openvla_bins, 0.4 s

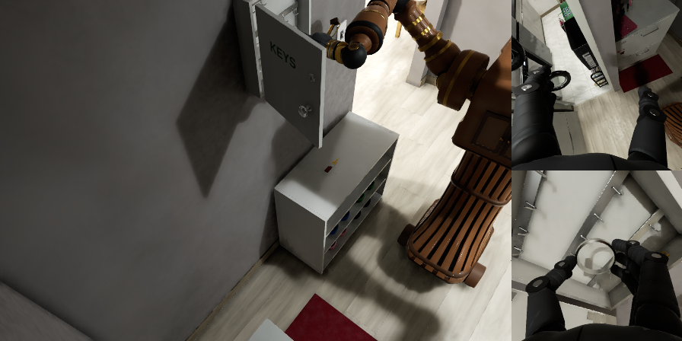R 130 -449 1287, -72 -44 54, 56 10 82, 59, tips 0 -40 145, 23 31 146, 0 36 147, -23 29 146. L 1109 148 678, -49 84 24, -36 -44 82, 126, tips 0 76 145, 23 -74 147, 0 -74 147, -23 -74 147. Camera 2216, -10 -62 -78

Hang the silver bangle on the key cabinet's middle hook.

109 119 135 129 125 126 89 128 128 128 128 128 128 128 128 128 128 128 128 128 128 128 128 128 128 255 128 128 128 128 128 128 128 128 128 128 128 128
